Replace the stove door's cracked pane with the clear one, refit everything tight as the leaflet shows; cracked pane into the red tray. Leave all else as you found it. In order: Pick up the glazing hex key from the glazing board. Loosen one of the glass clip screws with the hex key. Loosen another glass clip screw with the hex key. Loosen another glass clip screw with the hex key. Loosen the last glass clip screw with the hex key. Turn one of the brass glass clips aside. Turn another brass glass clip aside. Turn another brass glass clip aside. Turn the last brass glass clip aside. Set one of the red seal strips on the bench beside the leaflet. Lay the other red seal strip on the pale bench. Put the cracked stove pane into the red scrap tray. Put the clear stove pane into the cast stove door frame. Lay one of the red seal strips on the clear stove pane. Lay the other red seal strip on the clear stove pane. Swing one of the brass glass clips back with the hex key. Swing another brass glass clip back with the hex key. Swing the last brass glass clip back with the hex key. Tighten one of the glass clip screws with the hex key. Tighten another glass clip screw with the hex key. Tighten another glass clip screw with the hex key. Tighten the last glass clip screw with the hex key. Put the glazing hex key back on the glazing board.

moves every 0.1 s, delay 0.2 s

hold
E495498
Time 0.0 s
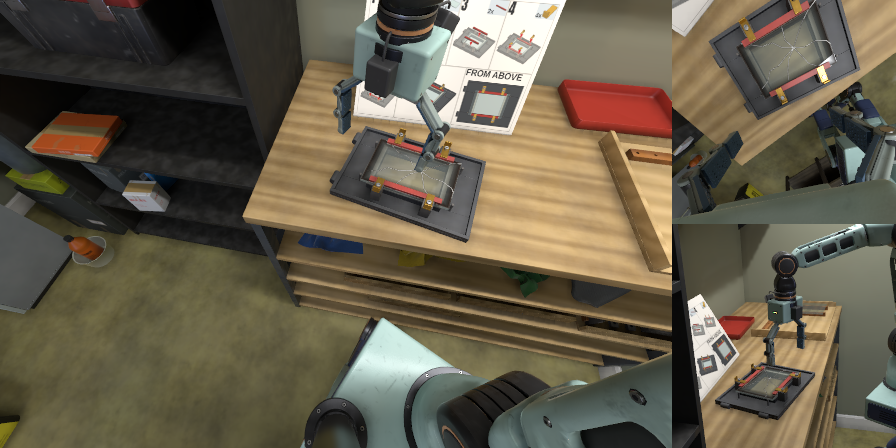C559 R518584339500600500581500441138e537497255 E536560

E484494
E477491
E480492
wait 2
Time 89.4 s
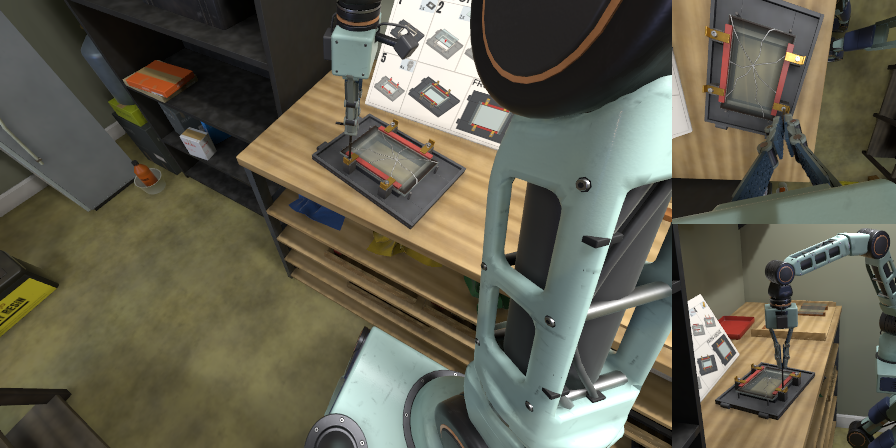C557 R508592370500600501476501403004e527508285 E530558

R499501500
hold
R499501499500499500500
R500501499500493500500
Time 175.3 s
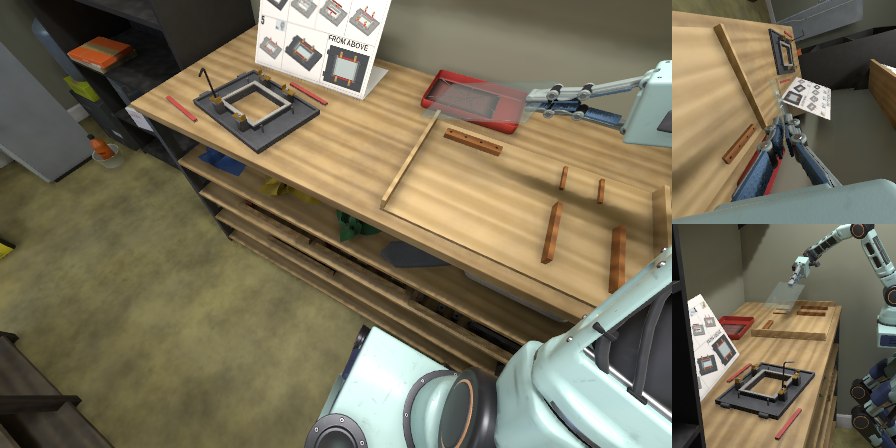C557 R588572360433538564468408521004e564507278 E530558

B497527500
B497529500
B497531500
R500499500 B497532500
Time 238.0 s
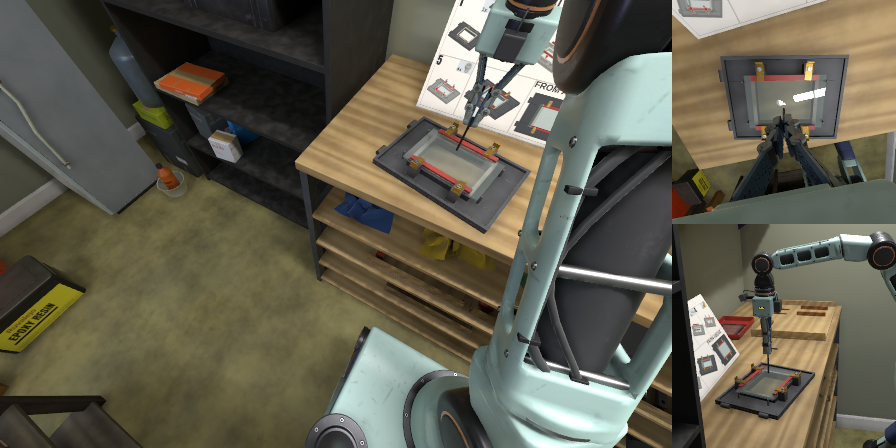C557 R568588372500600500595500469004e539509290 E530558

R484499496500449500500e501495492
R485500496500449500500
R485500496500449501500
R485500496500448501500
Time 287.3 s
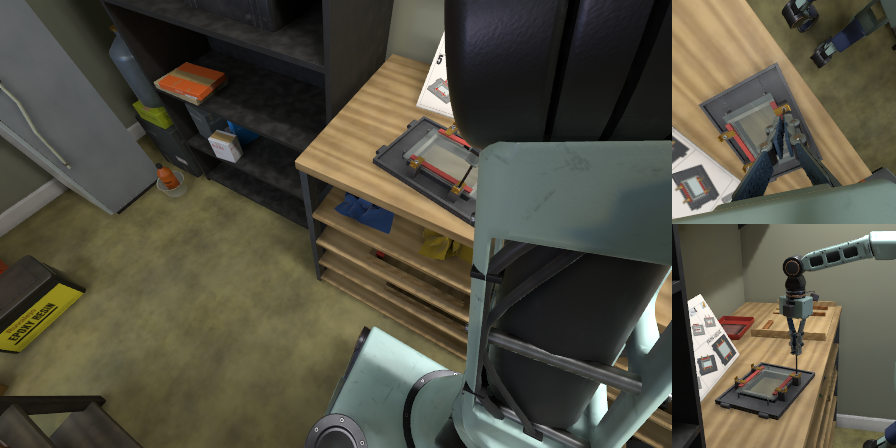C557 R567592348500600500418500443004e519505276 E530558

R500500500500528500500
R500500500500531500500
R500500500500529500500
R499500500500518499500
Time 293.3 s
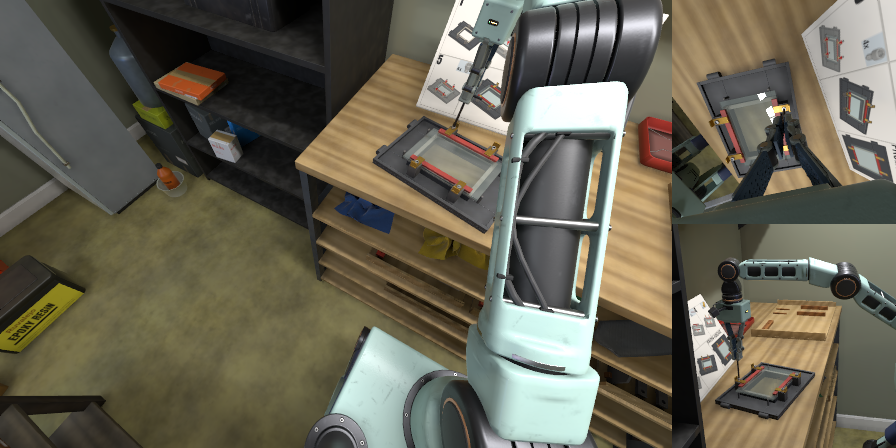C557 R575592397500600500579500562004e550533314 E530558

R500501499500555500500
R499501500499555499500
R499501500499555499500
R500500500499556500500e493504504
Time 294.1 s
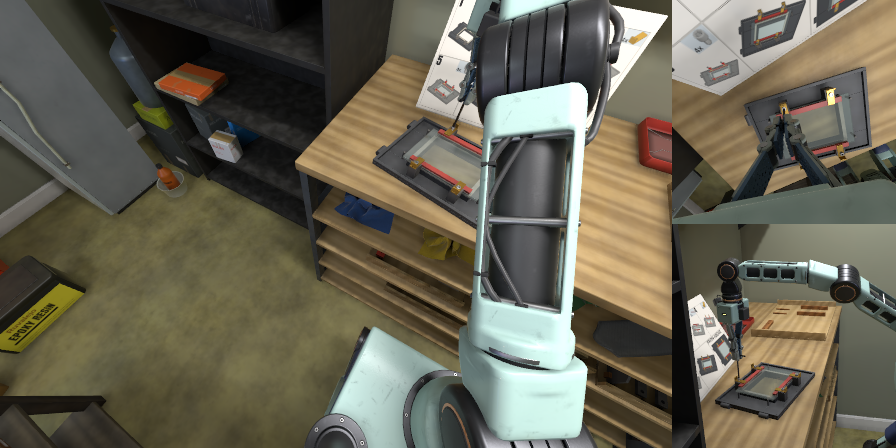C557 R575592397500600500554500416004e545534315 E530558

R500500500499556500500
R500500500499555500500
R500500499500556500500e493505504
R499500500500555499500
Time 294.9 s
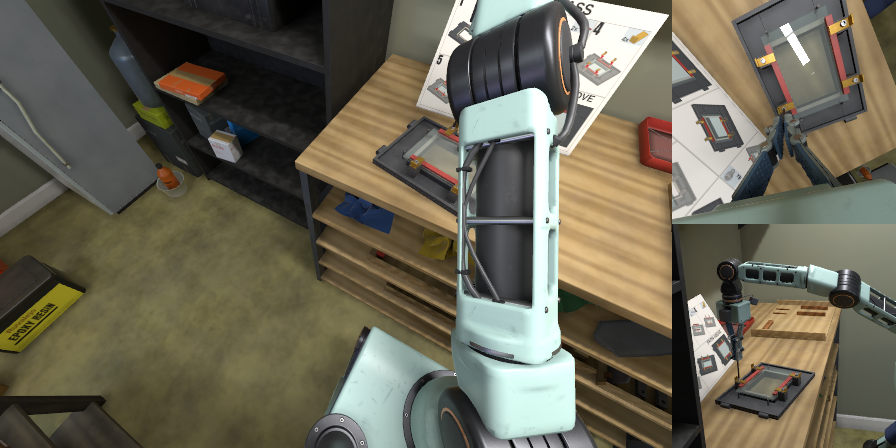C557 R575592397500600500411500454004e541537318 E530558

R500500499500552500500
R500500500500532500500
R500500500499512500500
hold
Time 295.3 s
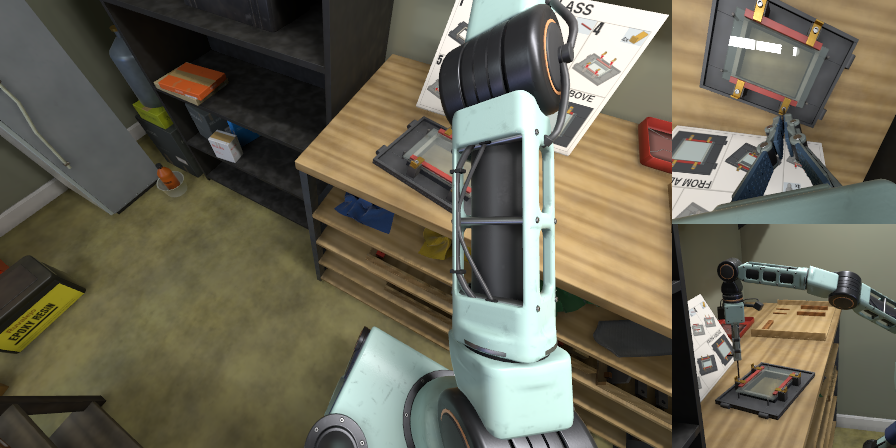C557 R575592397500600501402500521004e540538318 E530558

R499500500500500500500
hold
hold
R500495500
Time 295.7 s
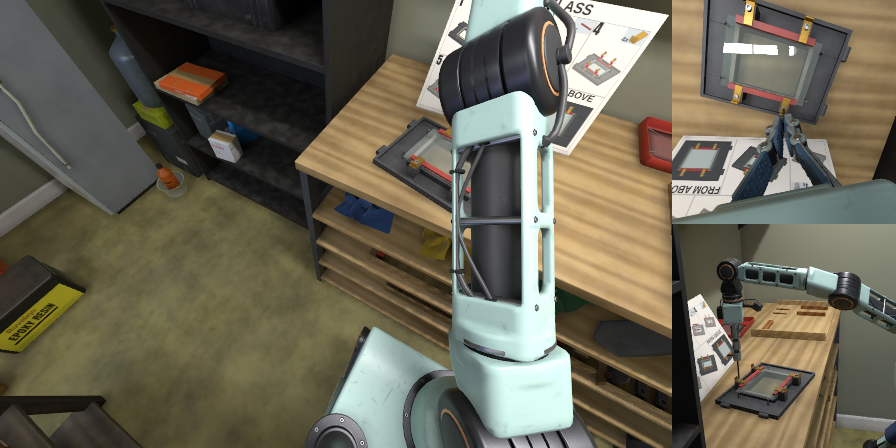C557 R575592397500600500403500523004e540538318 E530558

R500491500500497501500
R500493500500478501500
R500498500500457500500
R500500500500447500500e498498497
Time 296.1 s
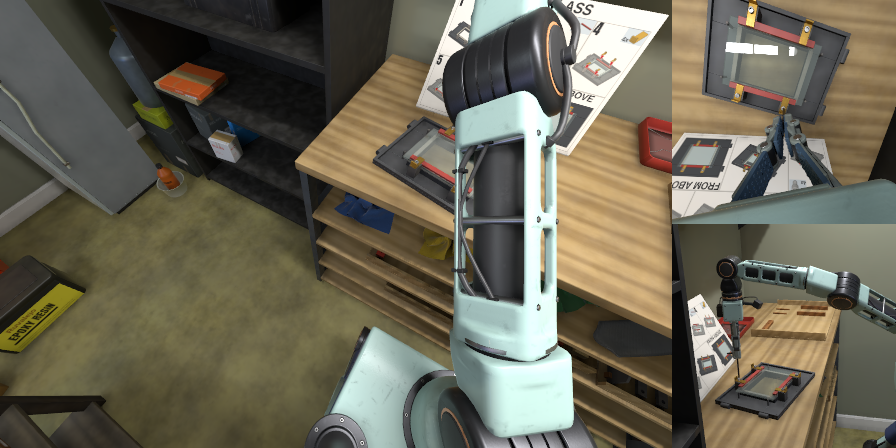C557 R575590397500600500400500510004e542538318 E530558

R500500499501445500500
R500500500500446500500
R500500500500445500500
R500500500500446500500
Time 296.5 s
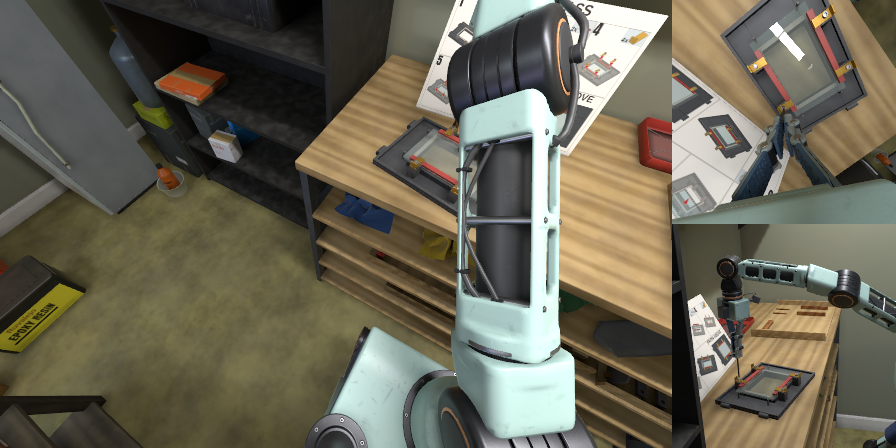C557 R575590397500600500424500435004e542537318 E530558

R501500500500446501500
R500500500500446500500
R500500500500446500500
R500499500500446500500e502499497
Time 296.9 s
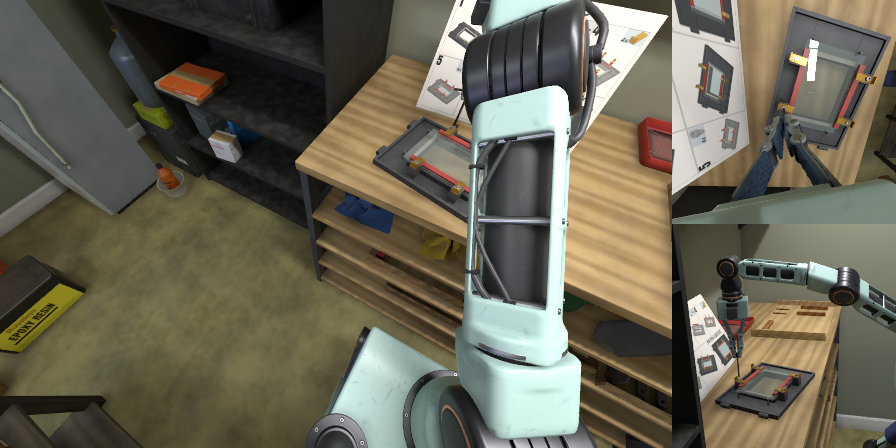C557 R575590397500600500496500400004e544535316 E530558

R501500500500446500500
R501500500500446501500
R500500499500446500500
R500500500500446500500
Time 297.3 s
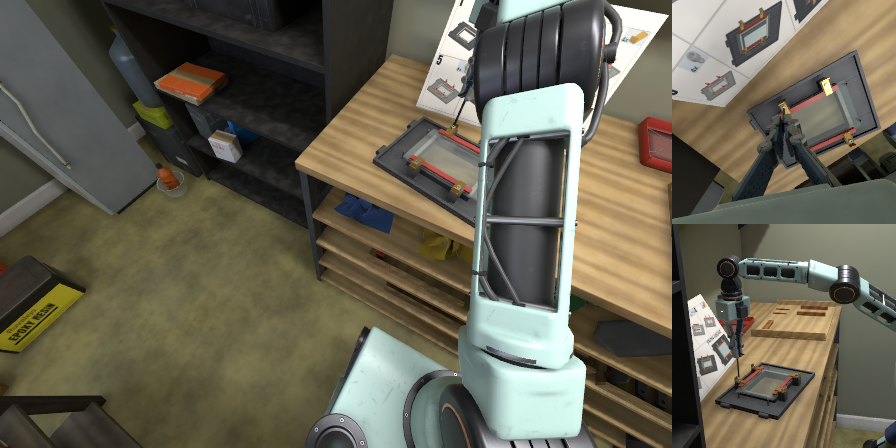C557 R575590397500600500570500429004e546534316 E530558

R499500500500445500500
R500500500500446500500
R500500500500446500500e503499499
R500500500500446500500
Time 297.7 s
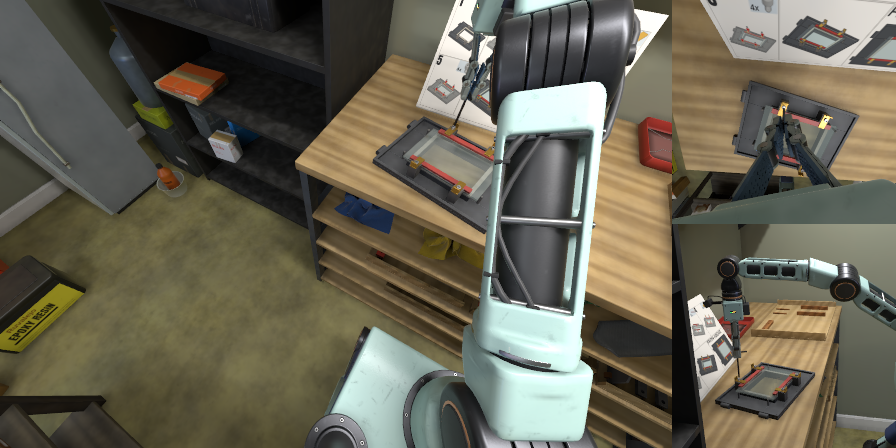C557 R575590397500600500600500502004e548533314 E530558

R500500500500445500500
R500499500500445500500
R500499500500445500500
R500500500500445501500
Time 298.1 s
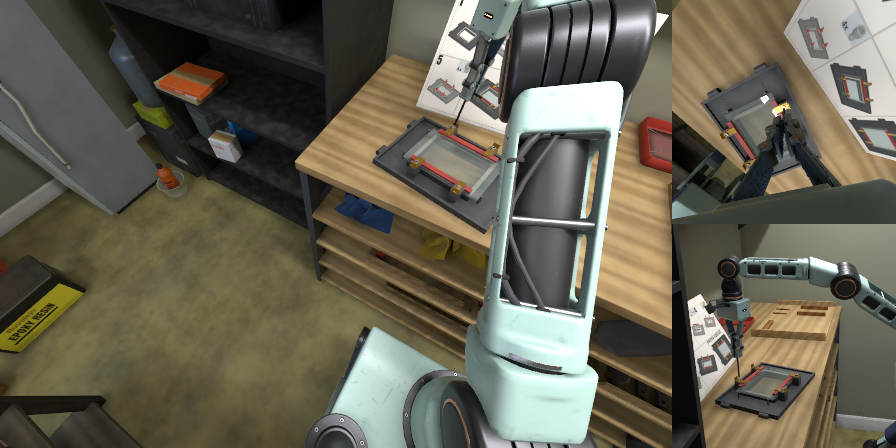C557 R575590397500600500567500574004e550532314 E530558

R500500500500446501500e503500500
R500500500500446500500
R499501501500449500500
R500500500500468500500
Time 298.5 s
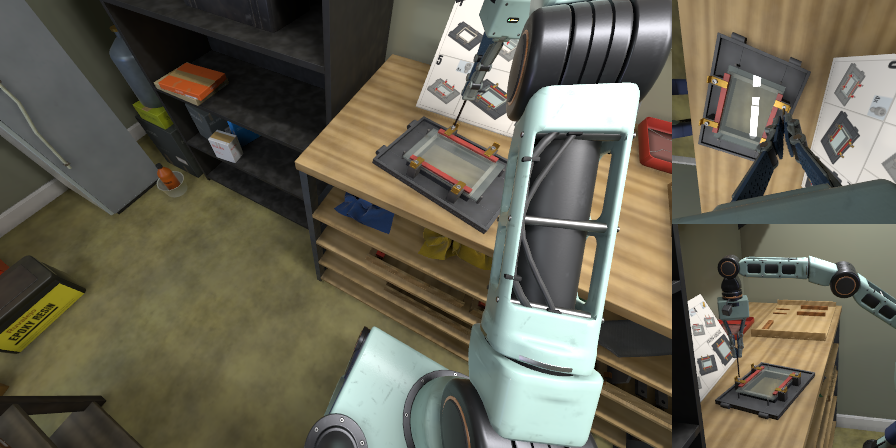C557 R575590397500600500492500600004e552532313 E530558

hold
hold
hold
R500503501500500500500
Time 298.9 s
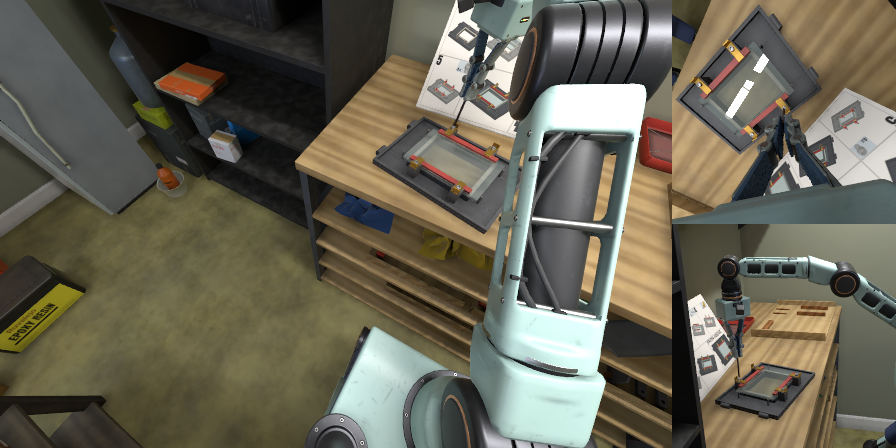C557 R575590397500600500464500593004e553532313 E530558

R500505501
R500507501
R500506500500501500500
R500504500500507500500
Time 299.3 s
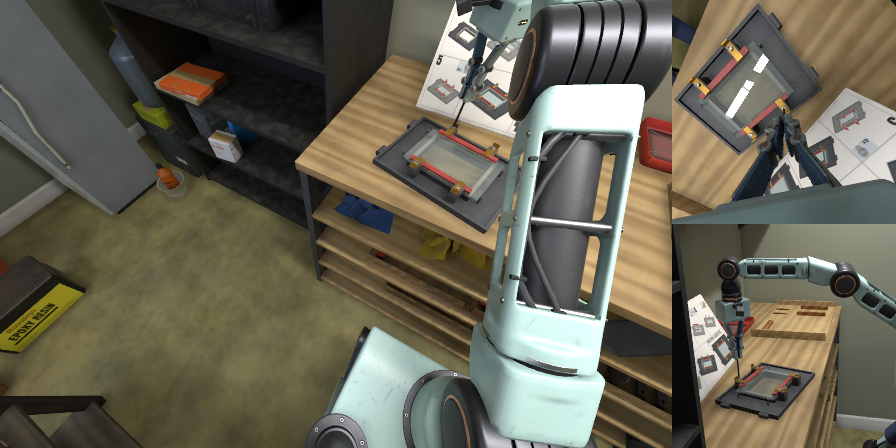C557 R575592398500600500464500593004e553532313 E530558

R500503500500517500500
R500503500500533500500
R500502500500547500500
R500502500500552500500
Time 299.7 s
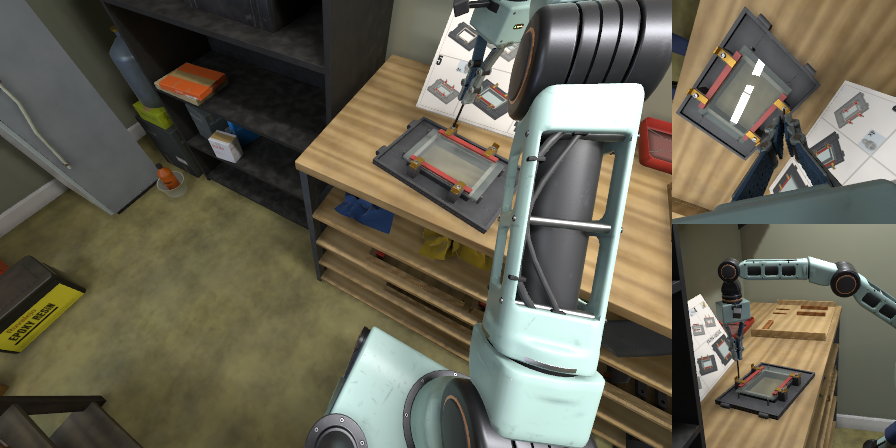C557 R575592398500600500490500600004e552532313 E530558

R500502501499553500500
R500502501499554500500
R500502500500554500500e490502503
R499502500500554499500
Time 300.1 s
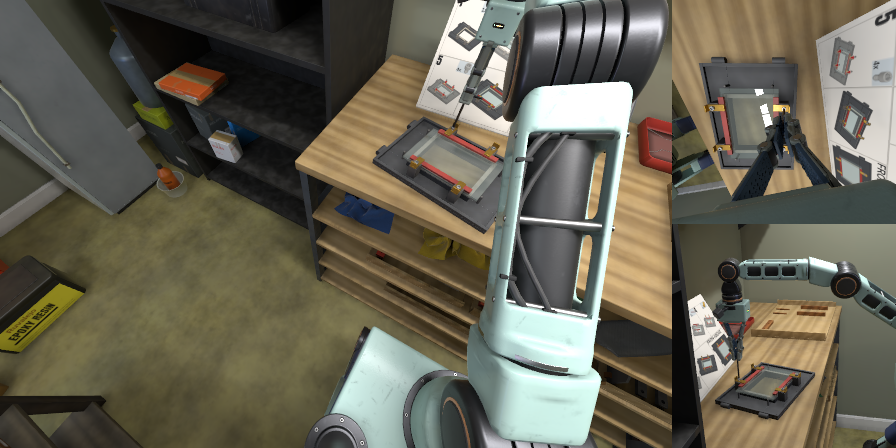C557 R575592398500600500564500577004e550533314 E530558

R499502500500554499500
R500502501499554500500
R501502500500554501500
R500502500500553500500
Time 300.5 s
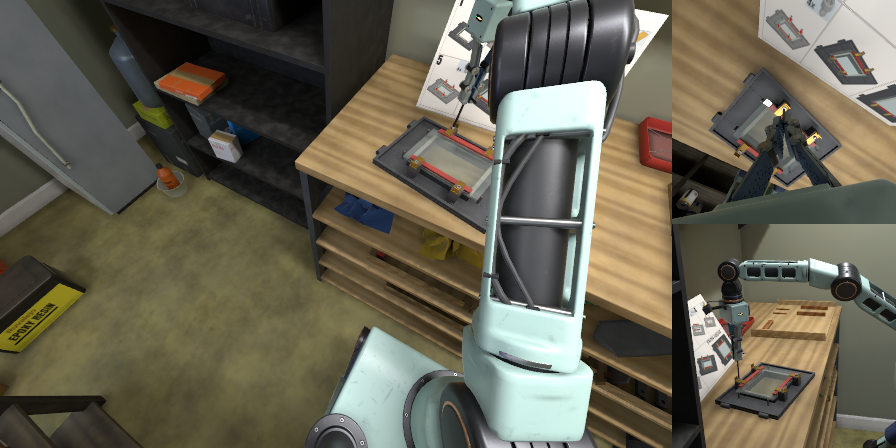C557 R575592398500600500600500507004e547533315 E530558

R499502500500554499500
R500502501499553500500
R500502500500554500500
R500502500500554500500
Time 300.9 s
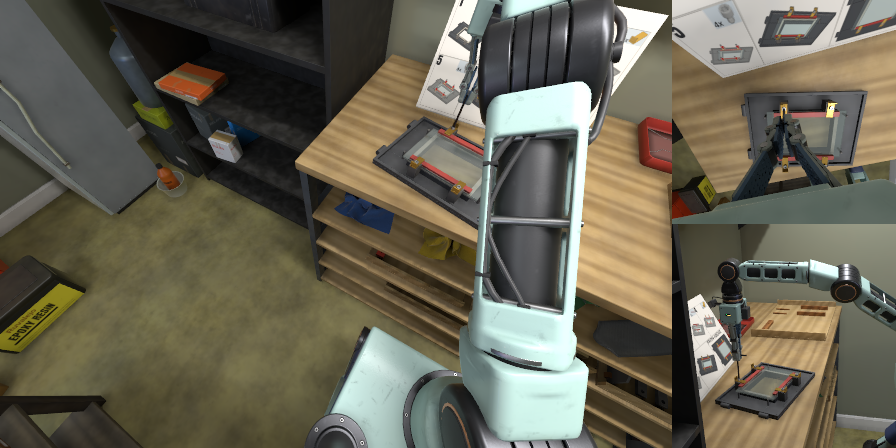C557 R575592398500600500575500434004e546534316 E530558

R500502500500554500500
R499502500500553500500e493504505
R499501500500553500500
R499501500500554500500
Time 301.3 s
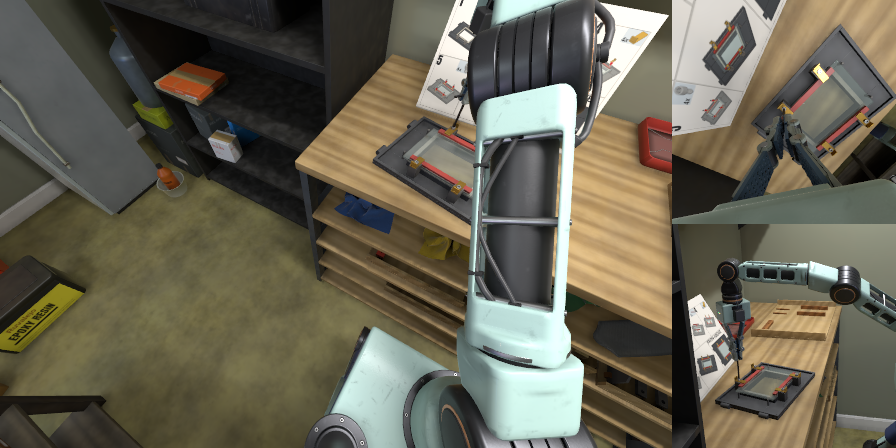C557 R575592397500600500505500400004e543535316 E530558

R499501500500553500500
R499501500500553500500
R499501501499553500500
R500501500500553501500
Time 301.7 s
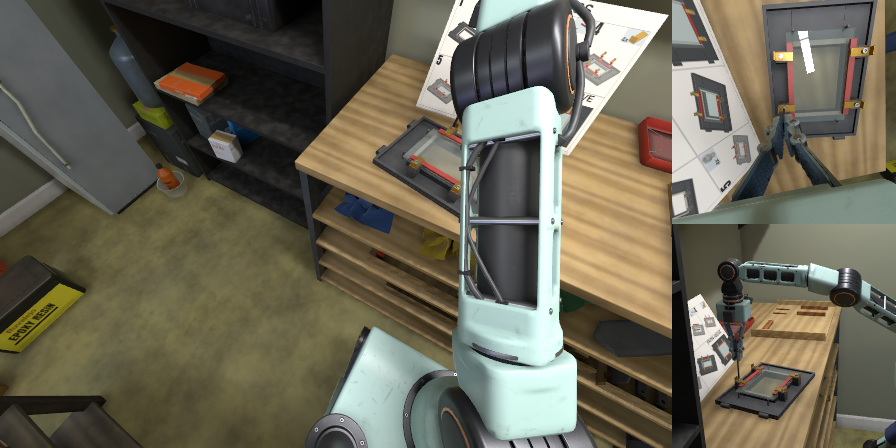C557 R575592397500600500432501427004e541536317 E530558

R500501501500554501500e495506502
R500501501500554500500
R499501501499550499500
R500501500500532500500
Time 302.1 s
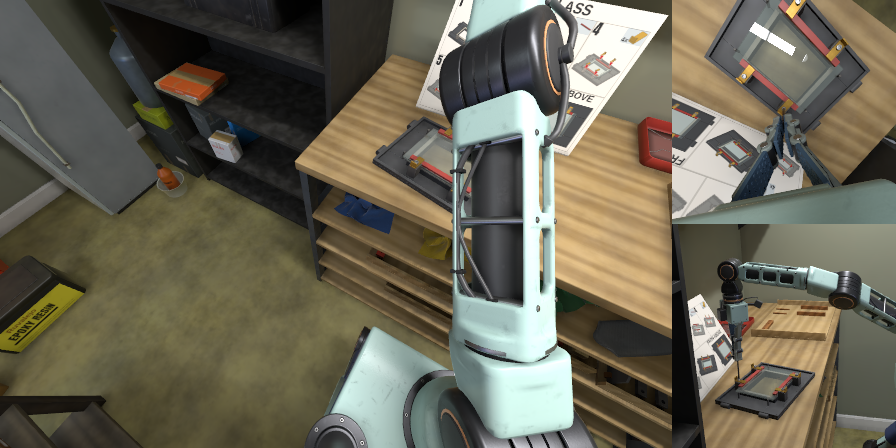C557 R575592397500600500400500498004e540539319 E530558

R500501500
hold
hold
R500496500
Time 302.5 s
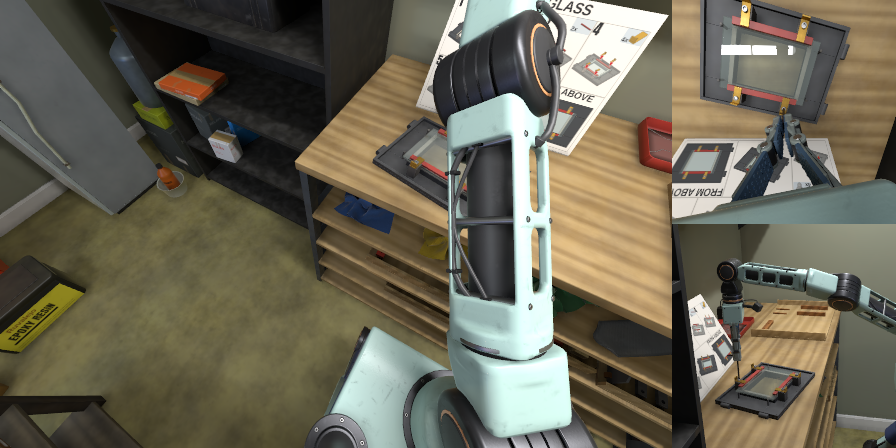C557 R575592397500600500403500526004e539539319 E530558

R500493500500496500500
R500492500500477500500
R500497500500457500500
R500500500500448500500
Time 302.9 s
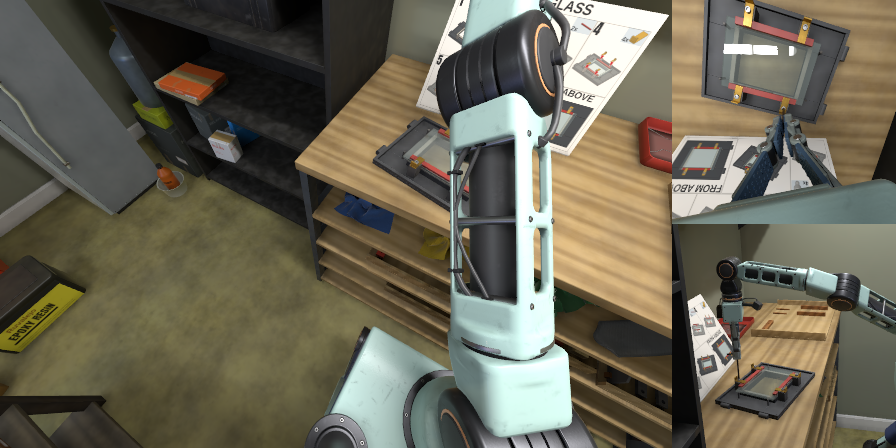C557 R575590397500600500401500512004e541539319 E530558

R500500500500445500500
R500500499501445500500e501496499
R500500500500445500500
R499500500500446500500
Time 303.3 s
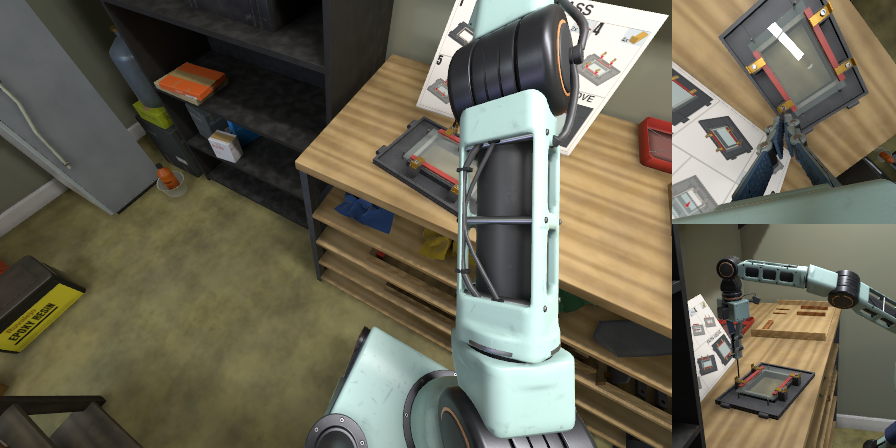C557 R575590397500600500422500437004e542537317 E530558

R501500500500445500500
R501500500500446501500
R501500500500445501500
R500500500500446500500
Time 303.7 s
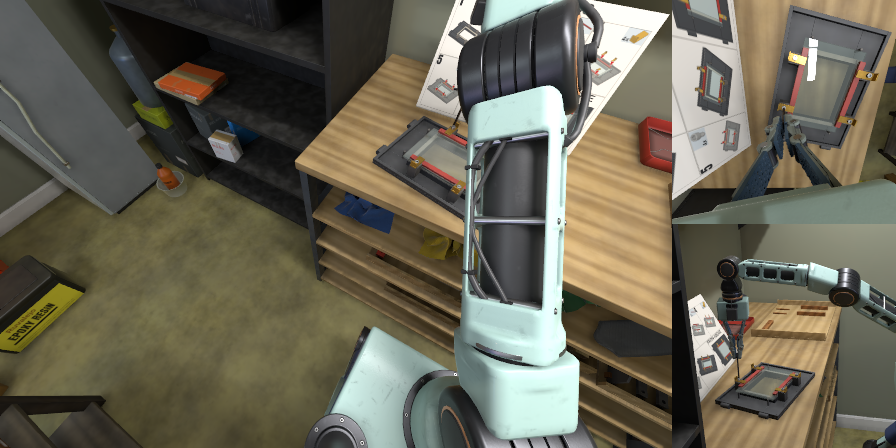C557 R575590397500600500493500400004e544536317 E530558

R500499500500446500500e500498498
R500500500500446500500
R500501500500446500500
R500500500500446500500
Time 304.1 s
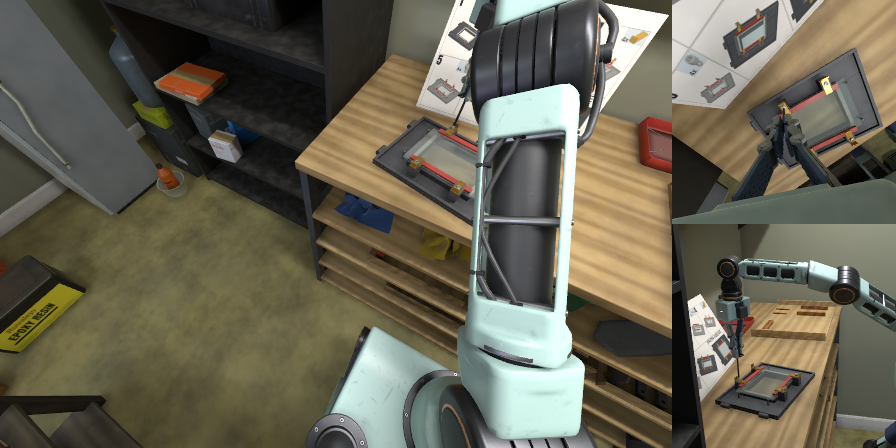C557 R575590397500600500568500426004e545535316 E530558

R500499500500445500500
R500500500500445500500
R500500500500446500500
R500500500500446500500
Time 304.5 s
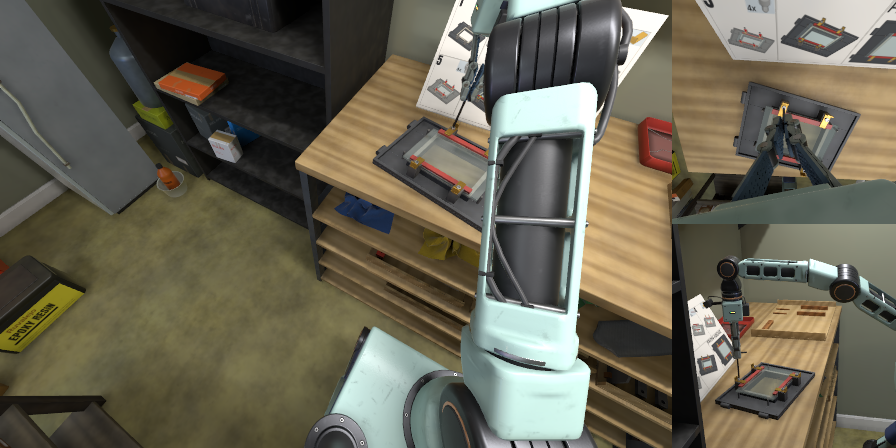C557 R575590397500600500600500499004e547534315 E530558

R500500500500445500500
R500500500500445500500e503500500
R500500500500445500500
R500500501500445501500
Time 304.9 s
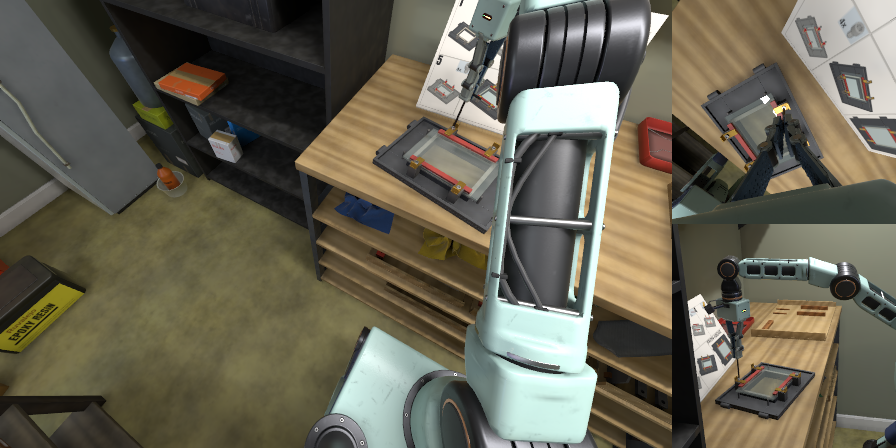C557 R575590397500600500569500572004e549533314 E530558

R501500500500446501500
R499500500500446500500
R499500499501450500500
R499500500500468500500
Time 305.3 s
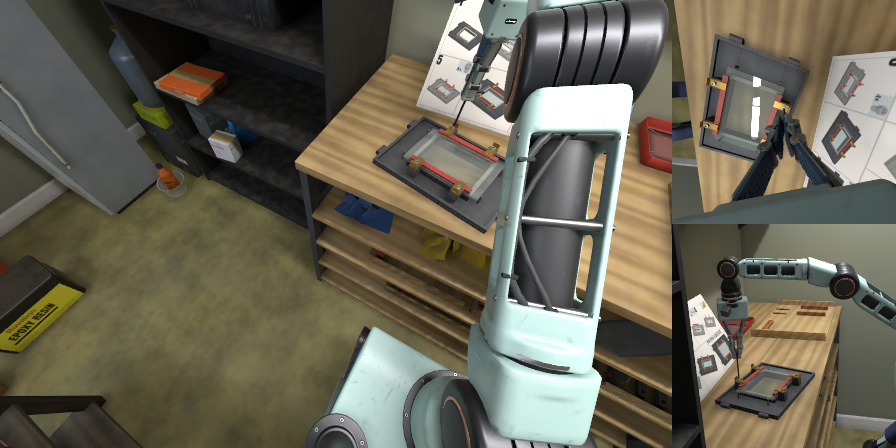C557 R575590398500600500494500600004e552533314 E530558

hold
R500500501
R500499500500500500500
hold
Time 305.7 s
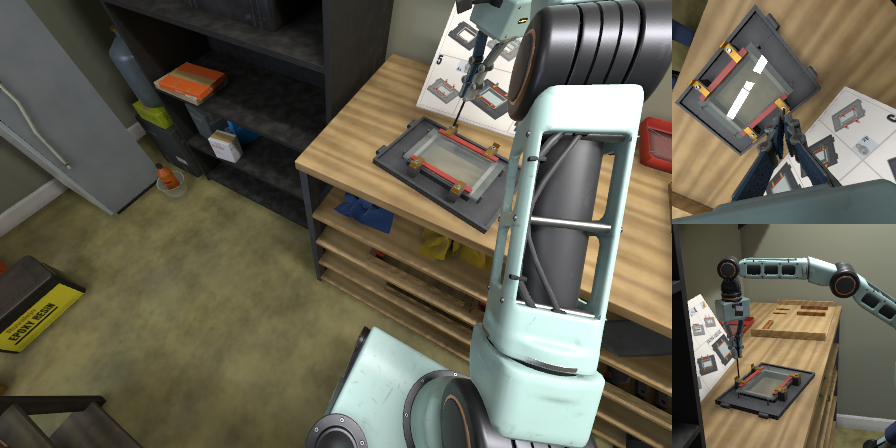C557 R575590398500600500467500594004e553532313 E530558

R500501500
R500502500
R500504500
R500506500
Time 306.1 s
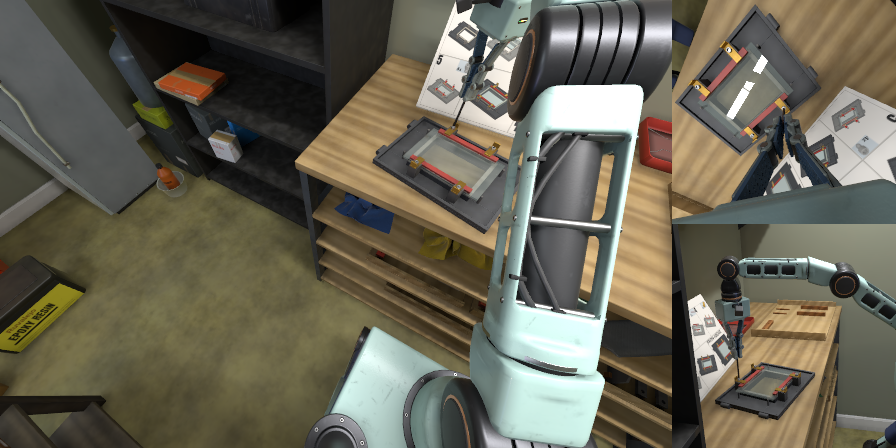C557 R575591398500600500467500594004e553532314 E530558

R500506500500501500500
R500504500500507500500
R500503500500517500500e494499499
R500503500500532500500
